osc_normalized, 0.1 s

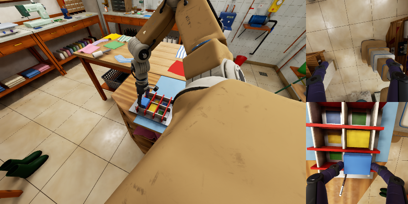R 305 -394 88, -1 0 -100, -11 99 0, 58, tips 0 -37 146, 0 38 147. L 331 336 340, 0 0 -100, 0 -100 0, 126, tips 0 75 146, 0 -74 147. Base. Head -60 50. Camera 55 -67 565, 32 -55 -77, -87 -50 0

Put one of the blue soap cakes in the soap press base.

[0.001, 0.001, -0.013, 0.000, 0.000, 0.000, 0.31, 0.000, 0.000, 0.000, 0.000, 0.000, 0.000, 0.000, 0.000, 0.000, 0.000, 0.000, 0.000, -1.00, 0.000, 0.000, 0.000, 0.000, 0.000, 0.000, 0.000, 0.000, 0.000, 0.000, 0.000]
